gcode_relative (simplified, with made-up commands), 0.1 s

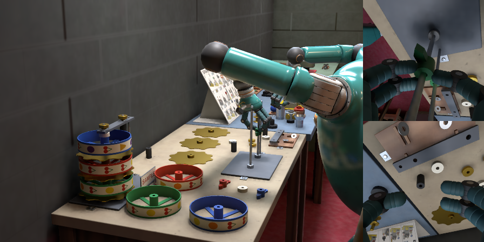R 492 -250 143, 26 0 -96, 0 100 0, 40, tips 0 -29 129, 12 28 131, -12 28 131. L 404 42 116, -20 -28 -94, 98 -7 -19, 14, tips 0 18 130, 12 -15 131, -12 -11 131. Base. Camera -578 1532 597, 66 -71 -24, -74 -68 -1

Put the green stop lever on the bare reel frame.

T1 G91 G1 X0.0 Y0.0 Z0.0 A0.0 B0.0 C0.0 S40.1
T2 G91 G1 X0.0 Y0.1 Z-17.6 A0.0 B0.0 C0.0 S0.0
